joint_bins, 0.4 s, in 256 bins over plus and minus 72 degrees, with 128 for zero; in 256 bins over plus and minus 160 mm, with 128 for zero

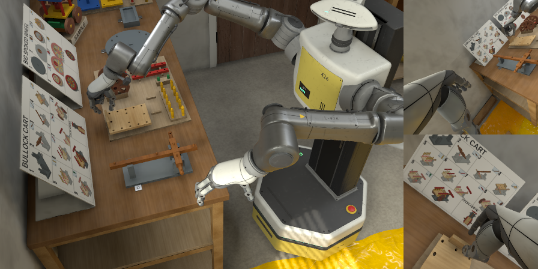R joints 109 56 -119 79 91 -44 60, 824 -330 103, -3 0 -100, 98 -20 -3, 15, tips 15 29 134, 17 72 135, 7 47 80, -11 43 71. L joints -52 146 69 78 128 -59 -4, 689 320 293, 0 0 -100, -86 52 0, 104, tips 9 10 133, 25 -112 135, 7 -113 135, -11 -113 131. Torso joints 542. Base. Camera 996 826 1174, -29 -60 -74, -88 47 -3

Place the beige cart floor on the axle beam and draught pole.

126 128 128 128 127 130 128 36 128 128 128 128 128 128 128 128 128 128 128 128 128 128 128 128 128 128 128 255 128 128 128 128 128 128 128 128 128 128 128 128 128 128 128 128
